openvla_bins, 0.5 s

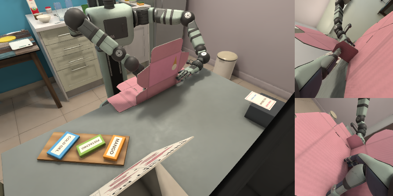R 28 -47 897, 9 81 58, 92 -29 27, 81, tips 12 -13 102, 17 89 104, 2 93 104, -8 88 103. L 204 -89 960, -37 90 24, 59 3 80, 23, tips 49 -87 61, 20 -118 85, 4 -127 89, -14 -118 86. Base. Camera 1379, -3 -76 -65

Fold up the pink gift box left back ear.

128 128 128 129 128 128 234 128 130 128 128 128 128 129 125 128 126 129 128 151 131 129 155 115 85 86 126 128 129 130 127 126 128 128 128 128 128 128 128 128 128
